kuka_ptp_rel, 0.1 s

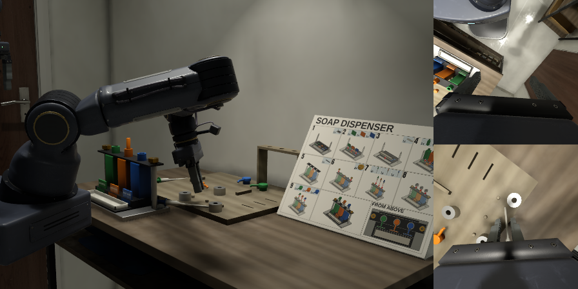R joints -120 -58 -112 108 -93 82 -59, 443 -356 854, 6 -25 -97, -98 -21 0, 21. L joints -25 -8 -8 110 -20 84 20, 311 230 1124, 0 0 -100, 0 100 0, 110. Torso joints 520. Base. Camera -790 -903 1192, 92 37 -16, 37 -93 0

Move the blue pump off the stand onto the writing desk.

R: PTP_REL {A1 0.02, A2 -0.04, A3 -0.07, A4 0.02, A5 -0.07, A6 -0.06, A7 0.03}
